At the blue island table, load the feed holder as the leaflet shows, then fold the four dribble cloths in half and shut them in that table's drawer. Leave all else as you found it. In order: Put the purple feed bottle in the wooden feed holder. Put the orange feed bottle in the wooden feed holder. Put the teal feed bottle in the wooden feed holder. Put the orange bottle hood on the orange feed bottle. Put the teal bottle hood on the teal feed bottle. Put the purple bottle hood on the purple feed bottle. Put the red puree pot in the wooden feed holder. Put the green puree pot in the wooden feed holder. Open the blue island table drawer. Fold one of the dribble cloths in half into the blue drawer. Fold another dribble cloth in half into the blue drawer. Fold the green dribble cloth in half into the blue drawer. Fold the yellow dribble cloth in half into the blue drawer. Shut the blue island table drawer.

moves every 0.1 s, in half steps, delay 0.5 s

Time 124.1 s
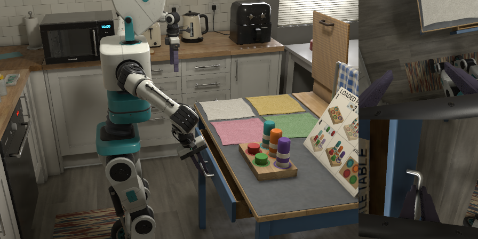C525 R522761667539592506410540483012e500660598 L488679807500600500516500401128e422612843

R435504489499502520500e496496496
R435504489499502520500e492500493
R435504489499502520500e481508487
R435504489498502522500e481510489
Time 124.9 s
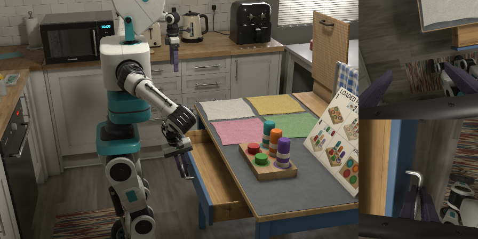C525 R497761663519598502404519482012e497660596 L488679807500600500516500401128e422612843

hold
R498502500
hold
R498502500500502502500
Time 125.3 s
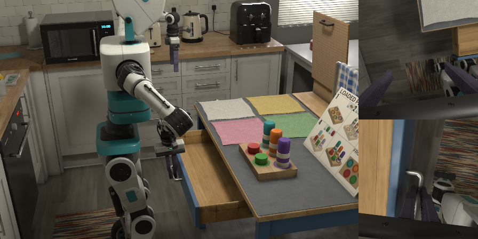C525 R485761660506600500402506482012e495661594 L488679807500600500516500401128e422612843

R488502499500502504500
R476500496499504508500
R470500496499504510500
R472500496499504510500
R482500497
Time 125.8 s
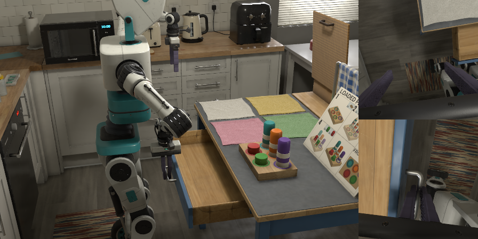C525 R479761659500600499402500482012e494662593 L488679807500600500516500401128e422612843

R492500499
hold
hold
R500502500502504502514
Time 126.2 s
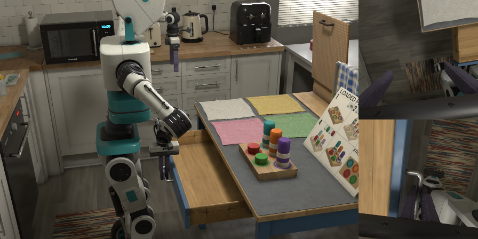C525 R475761659496600498402496482012e494662593 L488679807500600500516500401128e422612843

hold
hold
hold
hold
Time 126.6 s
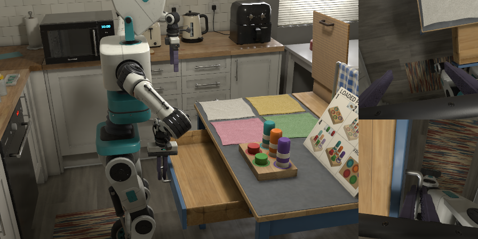C525 R473761658493600498402493482012e493662593 L488679807500600500516500401128e422612843

hold
hold
R502482502508498501500
R504466502516498503500e455466457
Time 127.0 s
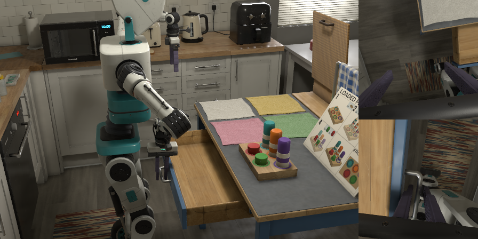C525 R472762658492600499402492483026e493662593 L488679807500600500516500401128e422612843

R504460500518498505500
R504462498518498505500
R506462500520498507500
R504460502523498512500
R506458500525498514500
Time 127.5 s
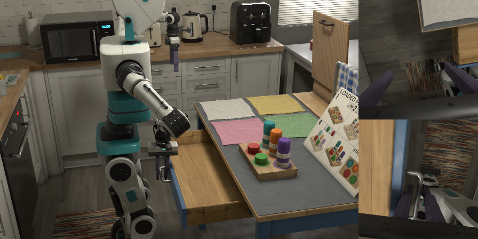C525 R473760658492600501402492483026e491660591 L488679807500600500516500401128e422612843

R510460501523498512530
R529462508
R547464509500500498500
R555466510496500496500
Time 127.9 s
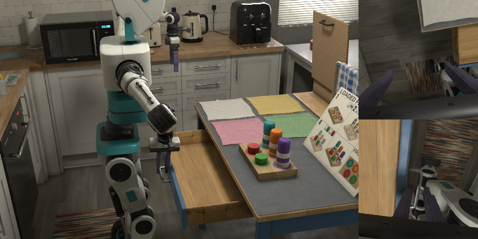C525 R474751658487598515402490480026e479651581 L488679807500600500516500401128e422612843

R557466512494502496500
R557466512494502496500
R559466510494502494500
R565466515493502491500
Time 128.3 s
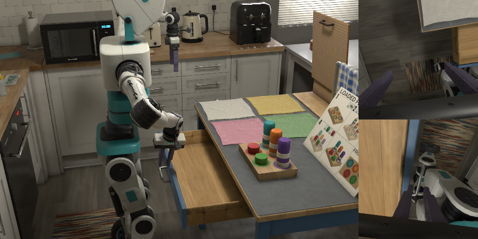C525 R477742659480593530404486477026e468644577 L488679807500600500516500401128e422612843

R571464519489500491500e562490527
R577464522489500491500
R577466522489502491500
R575466521489502491500
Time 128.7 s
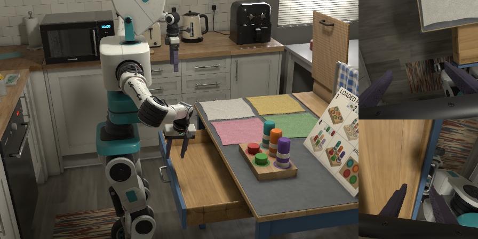C525 R490734661483595526403489479056e474644579 L488679807500600500516500401128e422612843

R577464522487502491500
R577464522487502491500
R577466522489500489500e551478548
R577480520492500493500e543482543
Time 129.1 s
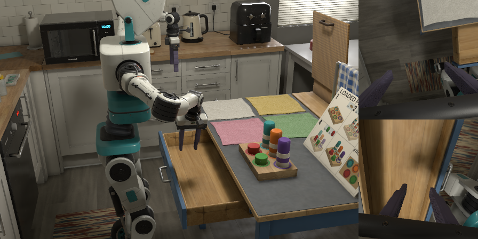C525 R505726665490598519402493480056e487642584 L488679807500600500516500401128e422612843

R581494518496500498500e539494543
R583500518496500498500e537500545
R583500518496500498500e537498549
R583500518496500498500e533498546
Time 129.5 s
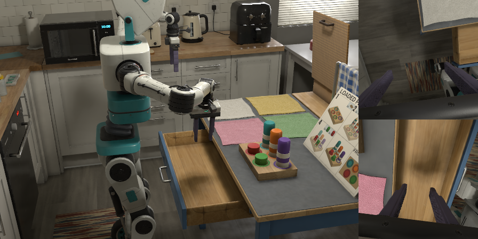C525 R520719670495599511402497482056e500639594 L488679807500600500516500401128e422612843

R583500518
R583502518496500498500
R583502518496500496500
R583500518496500496500
